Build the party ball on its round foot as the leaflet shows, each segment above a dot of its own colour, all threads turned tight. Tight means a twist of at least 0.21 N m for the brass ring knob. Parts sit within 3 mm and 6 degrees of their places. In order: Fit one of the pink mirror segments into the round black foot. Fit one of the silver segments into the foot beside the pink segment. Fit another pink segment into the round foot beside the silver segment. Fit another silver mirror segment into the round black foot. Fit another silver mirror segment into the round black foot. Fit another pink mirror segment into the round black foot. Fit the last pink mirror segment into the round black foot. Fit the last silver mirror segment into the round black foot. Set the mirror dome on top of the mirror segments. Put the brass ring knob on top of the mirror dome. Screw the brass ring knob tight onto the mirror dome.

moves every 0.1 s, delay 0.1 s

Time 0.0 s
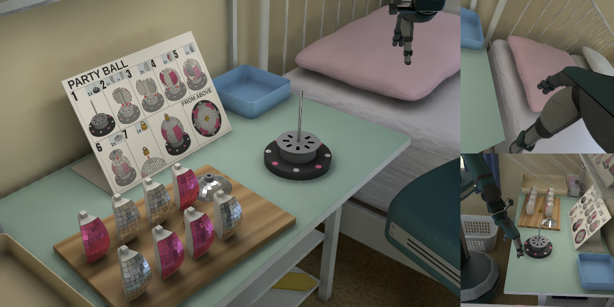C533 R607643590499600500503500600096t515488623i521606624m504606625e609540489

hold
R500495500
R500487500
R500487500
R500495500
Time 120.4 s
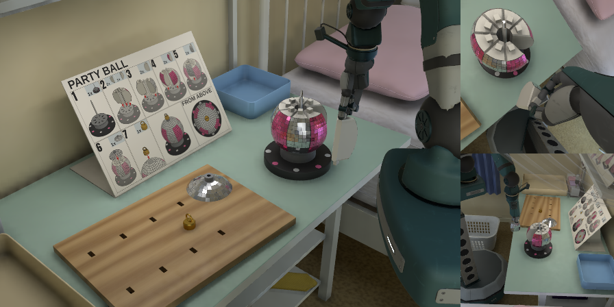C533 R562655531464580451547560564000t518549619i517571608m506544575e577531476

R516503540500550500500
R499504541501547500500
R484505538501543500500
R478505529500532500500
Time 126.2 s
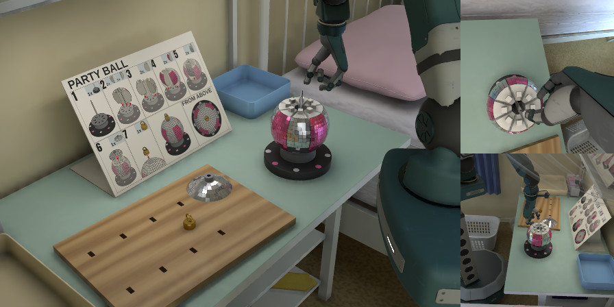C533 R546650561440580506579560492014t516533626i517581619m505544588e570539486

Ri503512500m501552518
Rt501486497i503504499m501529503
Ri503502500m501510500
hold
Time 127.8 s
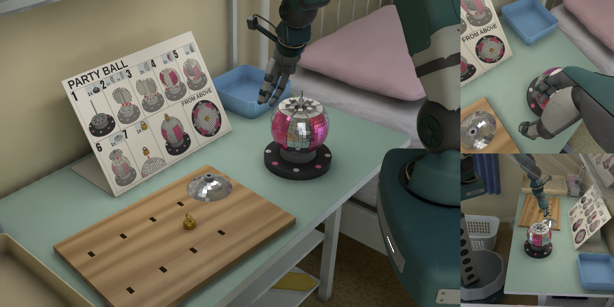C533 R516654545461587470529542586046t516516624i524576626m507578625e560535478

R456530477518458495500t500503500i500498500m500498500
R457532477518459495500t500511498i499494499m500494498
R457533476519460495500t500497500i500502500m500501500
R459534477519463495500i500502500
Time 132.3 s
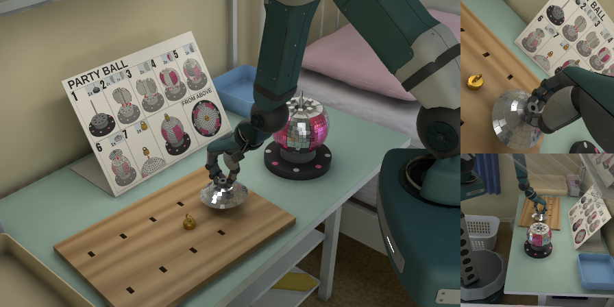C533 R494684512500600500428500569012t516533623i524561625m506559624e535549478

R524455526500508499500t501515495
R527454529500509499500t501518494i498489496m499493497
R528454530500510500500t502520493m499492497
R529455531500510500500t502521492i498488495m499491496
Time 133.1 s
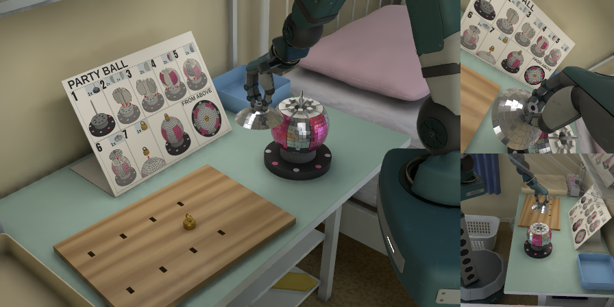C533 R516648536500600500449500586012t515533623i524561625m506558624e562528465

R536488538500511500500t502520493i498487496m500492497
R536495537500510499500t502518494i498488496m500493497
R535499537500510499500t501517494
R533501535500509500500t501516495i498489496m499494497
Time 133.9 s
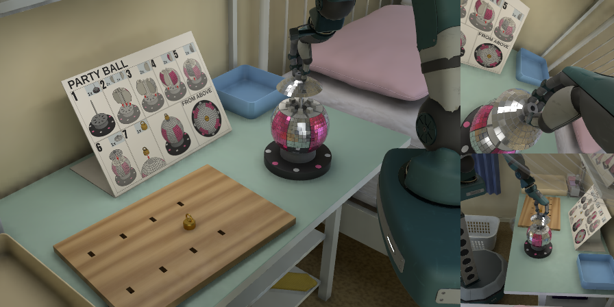C533 R540644562500600500472500596012t515532624i524561625m506558624e570530474

Rt501507498i499494498
hold
R501502501t501506498m500498499
R501508501i499495498
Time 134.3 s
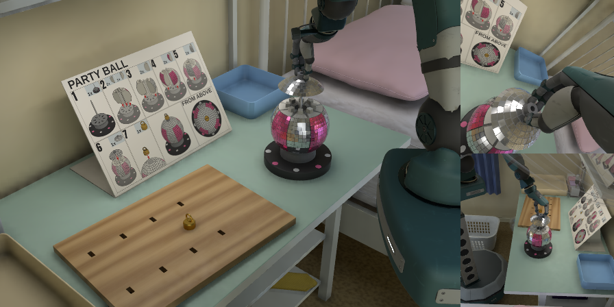C533 R541644562500600500473500596014t515531624i524561625m507559625e570531474

R501515502
R501517502t501509498i499494498m500498499
R501515501t502513497i498493498m500496498
R501512500t502514496i498492497
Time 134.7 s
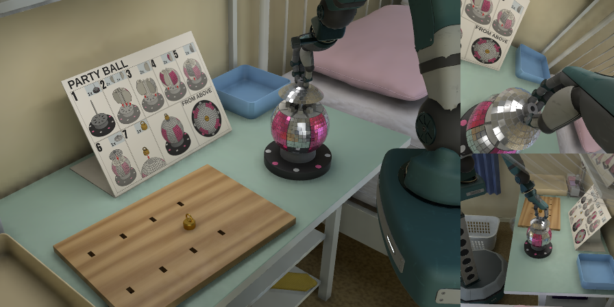C533 R541650563500600500473500596014t515531624i524561625m506559625e569533477

R501511499
R500510500t501512496
R500509500
R500508500t501511497
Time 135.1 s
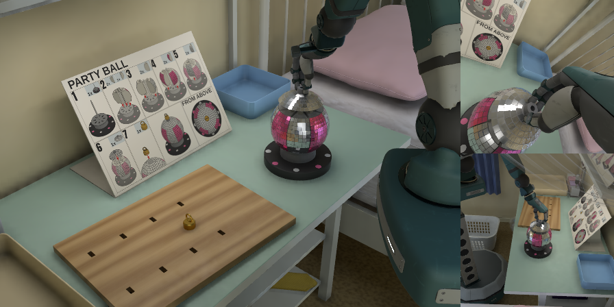C533 R541654563500600500473500596013t516532624i523561625m507559625e568535480

R500508500
R500508500t501513496
R500507500
R500504500
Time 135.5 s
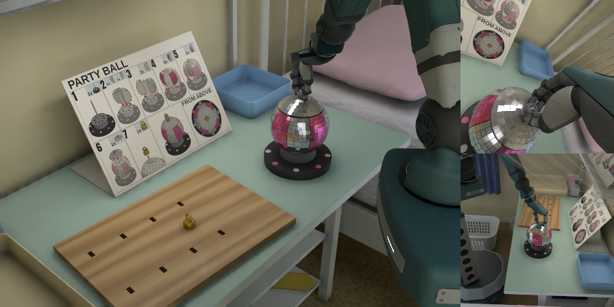C533 R541658563500600500473500596013t516531624i523561625m507559625e568536483

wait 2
Rt500507498i499496499m500498499
Rt500499500i500499500m500499500
Rt500498500i500502500m500502500
Rt500496500i500504500m500505500
Rt500491500i500511500m500513500
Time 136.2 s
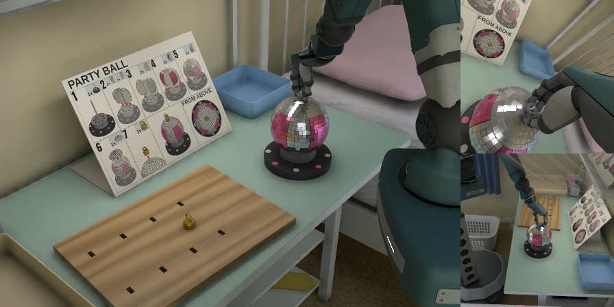C533 R541658563500600500473500596017t515529624i523562625m507559624e568537483

Rt500491500i500510500m500513500
Rt500495500i500506500m500509501
Rm500503501
hold
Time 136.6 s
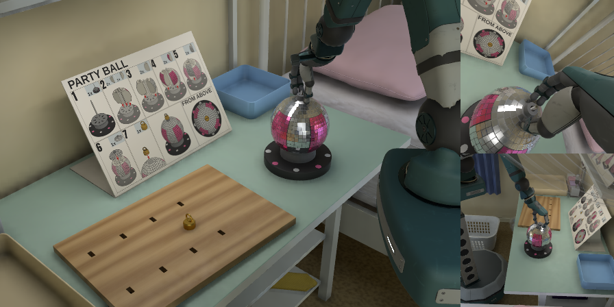C533 R541659563500600500473500596036t515521624i523572625m507573625e568537483

hold
R500494500
R500483500
R500475499
R501474499
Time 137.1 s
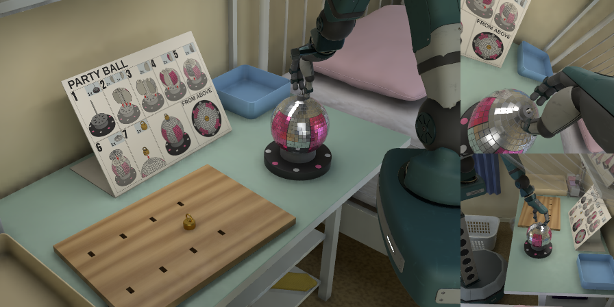C533 R541654563500600500473500596035t515521624i523572625m507572625e568535481

R500481500
R500491500
hold
hold
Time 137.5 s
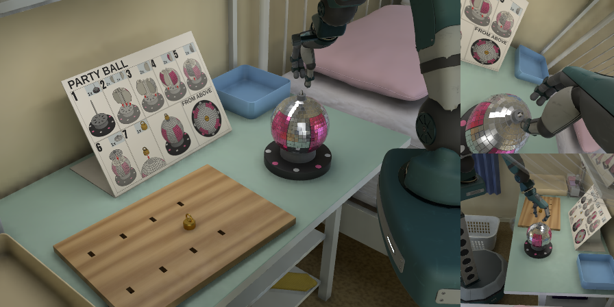C533 R541647563500600500473500596035t515522624i523572625m507572625e570532476

R492500492500498500500t500496500i500505500m500504500
R482500481500495499500
R470500468500490499500
R461500459500488499500
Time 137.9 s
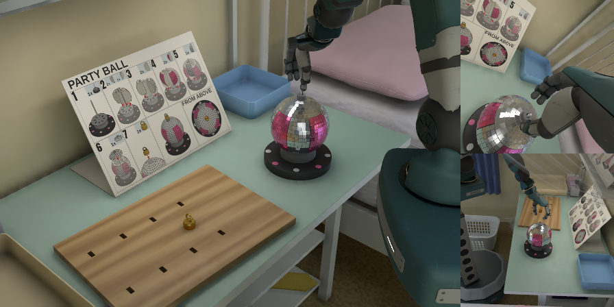C533 R537647558501600500468500595042t515519624i523576625m507576625e569531475

R455503454499486499500
R452506452499485500500
R452512451499485500500
R453517452499485500500
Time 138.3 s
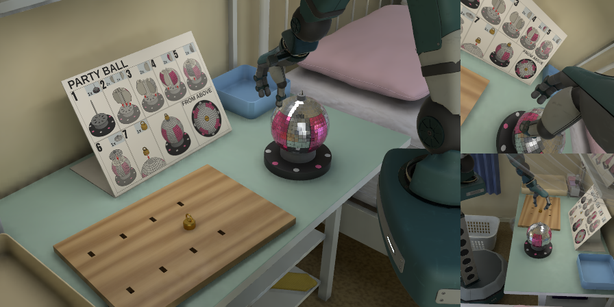C533 R519649539502600500449501586044t515518624i523577625m507576625e564529467

R453522452499485501500
R454526453499486501500
R455529453499486501500
R455531454499486501500
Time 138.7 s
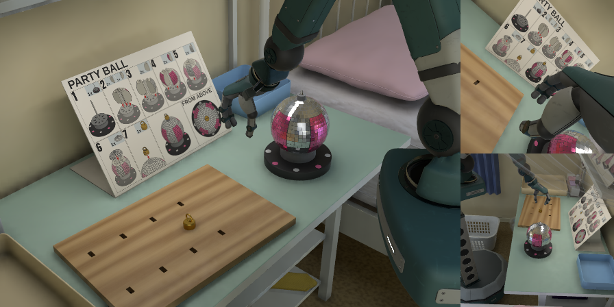C533 R500659520502600500432501573044t515518624i523577625m507576625e555531466

R456532454499486501500
R457533454499487501500
R459533457499487501500
R464534462499489500500
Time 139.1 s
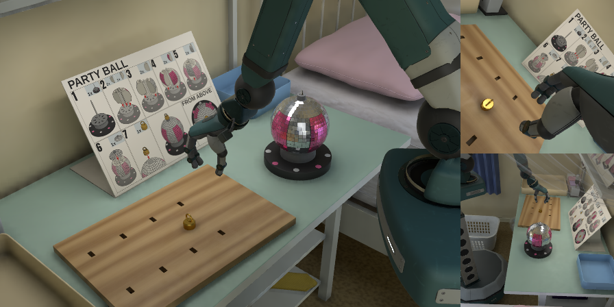C533 R483672502502600500419502559044t515518624i523577625m507576625e540538466

R475531473499493500500
R487525485500496501500
R495514494
R498505497
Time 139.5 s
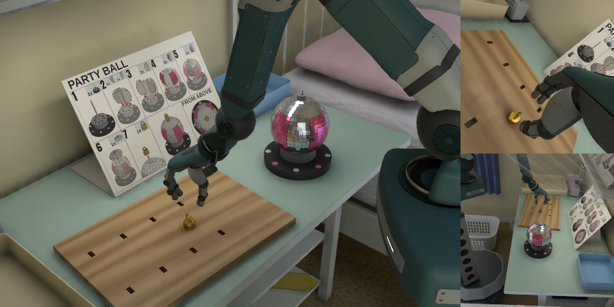C533 R475684493502600499414502550044t515518624i523577625m507576625e527548466

R499501498
hold
hold
hold
R500508501
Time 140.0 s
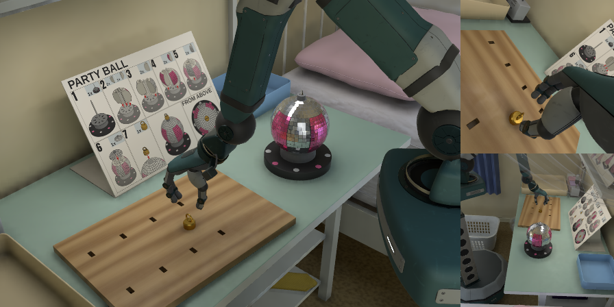C533 R474684492501600499414501550044t515518624i523577625m507576625e526549466

R501516502500501500500
R501518502
R501517501
R500515501
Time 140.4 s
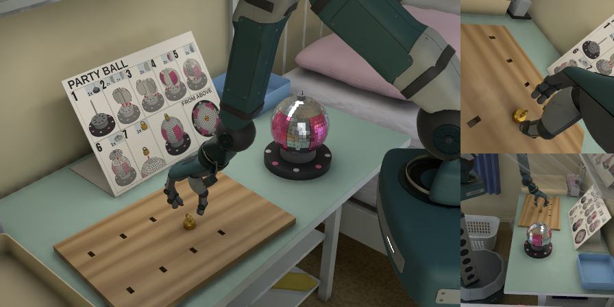C533 R474690493501600499414502551044t515518624i523577625m507576625e524553468

R500513501
R500512500
R500512500
R500512500
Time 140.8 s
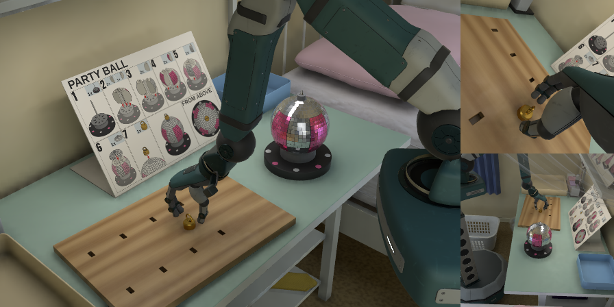C533 R474696493501600499414501551044t515518624i523577625m507576625e521558470

R500511500
R501507500
R500502500
hold
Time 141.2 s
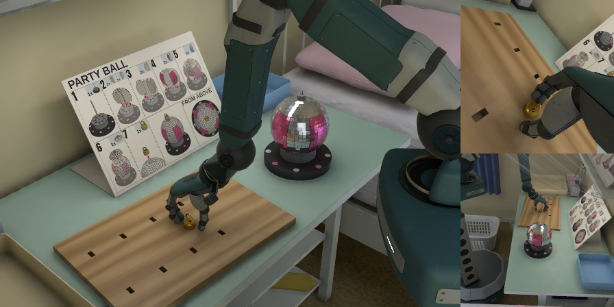C533 R474700493501600499414501551044t515518624i523577625m507576625e519561471

hold
Rt500512500i500489500m500488500
hold
Rt500511500i500489500m500489500
Rt500506499i500497500m500497499
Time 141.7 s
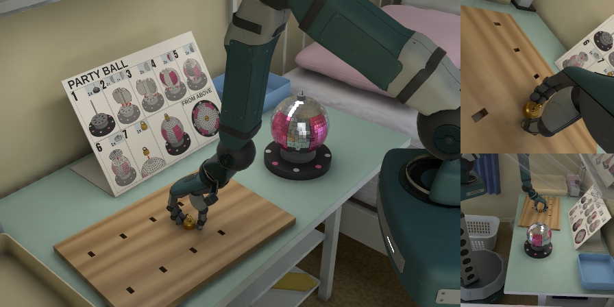C533 R474700493501600499414501551028t515525624i524569625m507568626e519561471

Rt501516495i499493498m499493497
Rt503527490i498488496m499488494
R500497500t503528489i498486495m499486494
R500493500t503528489i498484495m500485494
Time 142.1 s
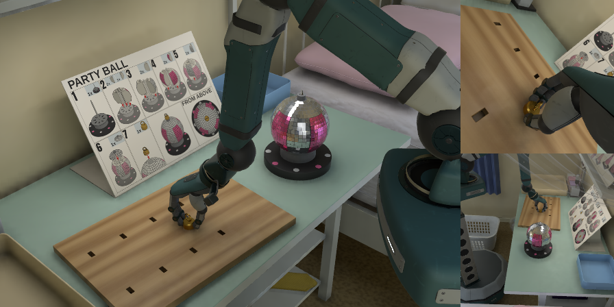C533 R475700493501600499414501551019t515531623i523566625m506564625e519561471

R500485500t503527489
R500476500t503526490i498485495m500487495
R503468503500501500500t503523491i498487496m499488495
R509463510500503500500t502520493i499489497m499490496
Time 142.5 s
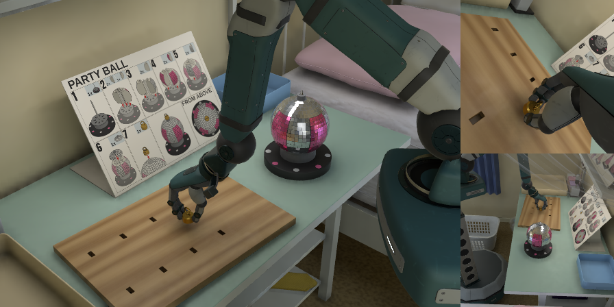C533 R474694493501600499414501551018t515531623i524565625m507564625e521556470

R518463519499506500500t502518494i499490497m499491496
R528466529499509499500t502516495i499491497m499492497
R534467536500511499500t501515495
R536468539500512500500t501514496i498492498m500493497
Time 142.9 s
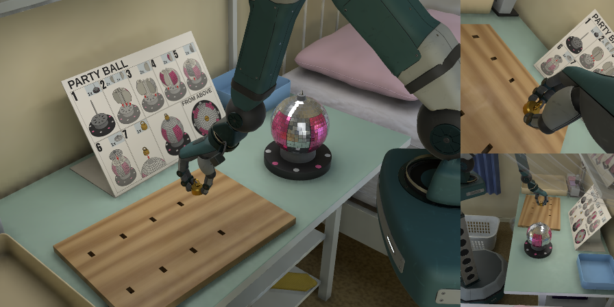C533 R482679500501600499419502558018t515531624i524566625m506564625e533544469

R537469539500513500500
R538469540500513499500t502515495i498491497
R538468541500512499500
R538469541501512499500
